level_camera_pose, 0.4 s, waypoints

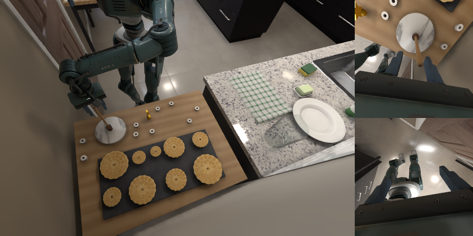R -488 395 797, 0 100 0, -88 0 47, 110. L -295 585 346, 1 100 -2, -83 -1 -56, 48. Base. Camera 758, 6 88 48, 100 -7 0
R378599449500600500412500547110 L426646336501600498417499444048 B500500500

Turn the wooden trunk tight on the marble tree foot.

L424651338520596483424504435048
